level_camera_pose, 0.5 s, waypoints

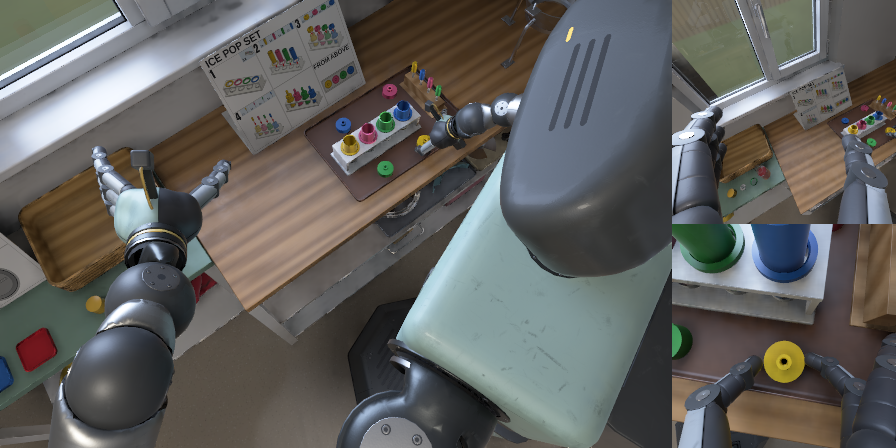R 197 1096 691, -34 88 32, 67 -1 74, 46, tips 0 -33 145, 23 102 130, 0 30 147, -23 103 129. L -255 495 280, -27 45 85, 95 28 15, 126, tips 0 76 145, 23 -74 147, 0 -74 147, -23 -74 147. Base. Camera 1902, -5 93 37, 100 6 0
R549774423466588532567499574046t500500500i500500500m500500500r500500500 L436624320473545585595528515126t500500500i500500500m500500500r500500500 B500500500

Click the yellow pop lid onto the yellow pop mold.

R549765423464588530564499577024t500522494i500498502m500469489r500495504
